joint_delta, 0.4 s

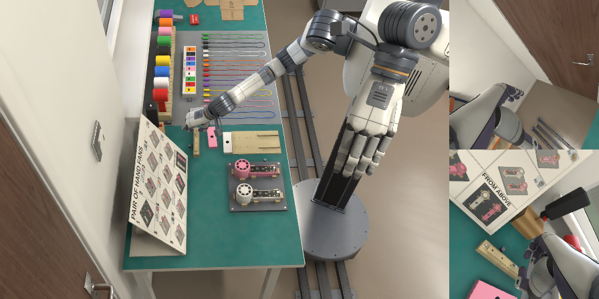R joints -34 19 34 100 -4 -60 44, 190 -613 64, -23 -12 -97, 44 -90 1, 7, tips 17 31 106, 18 63 108, 6 43 74, -10 40 66, -21 39 59. L joints 127 -3 -83 49 -95 95 -128, 597 -68 758, 0 0 -100, -100 0 0, 96, tips 15 12 123, 21 -106 124, 4 -106 125, -13 -107 122, -28 -104 102. Torso joints 860. Base. Camera 1110 -102 1342, -55 -23 -80, -41 91 2

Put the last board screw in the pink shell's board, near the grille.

R443503544501663619491501t500500500i500500500m500500500r500500500l500500500 L500500500499500500499500 B500500500
